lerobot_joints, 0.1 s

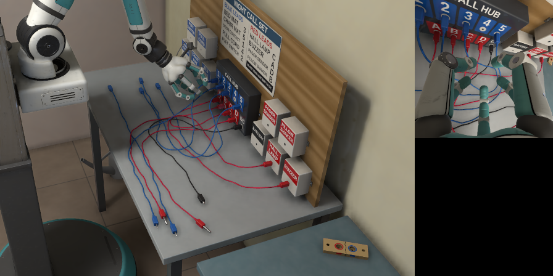R joints -9 29 137 44 -35 96, 565 -17 189, 66 -30 -69, -59 -77 -23, 50, tips 0 -33 146, 32 -11 146, 19 27 146, -19 26 147, -31 -10 147. Torso joints 791. Base. Camera -97 -1507 1201, 35 72 -60, 92 -40 5
{"j1.pos": -9.5, "j2.pos": 29.4, "j3.pos": 136.7, "j4.pos": 43.6, "j5.pos": -35.4, "j6.pos": 95.6, "grip.pos": 31, "thumb_x.pos": 0.0, "thumb_y.pos": -33.1, "thumb_z.pos": 146.4, "index_x.pos": 32.3, "index_y.pos": -10.5, "index_z.pos": 146.4, "middle_x.pos": 19.3, "middle_y.pos": 26.8, "middle_z.pos": 146.5, "ring_x.pos": -18.8, "ring_y.pos": 26.3, "ring_z.pos": 146.6, "little_x.pos": -31.3, "little_y.pos": -10.4, "little_z.pos": 146.6, "t1.pos": 791.0, "forward.pos": 0.0, "left.pos": 0.0, "turn_left.pos": 0.0}

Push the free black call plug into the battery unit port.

{"j1.pos": -5.7, "j2.pos": 30.7, "j3.pos": 137.5, "j4.pos": 48.7, "j5.pos": -37.9, "j6.pos": 96.6, "grip.pos": 31, "thumb_x.pos": 0.0, "thumb_y.pos": -33.1, "thumb_z.pos": 146.4, "index_x.pos": 31.9, "index_y.pos": -10.5, "index_z.pos": 146.2, "middle_x.pos": 19.3, "middle_y.pos": 27.0, "middle_z.pos": 146.4, "ring_x.pos": -18.5, "ring_y.pos": 26.3, "ring_z.pos": 146.4, "little_x.pos": -31.0, "little_y.pos": -10.4, "little_z.pos": 146.5, "t1.pos": 790.9, "forward.pos": 0.2, "left.pos": 0.0, "turn_left.pos": 0.0}
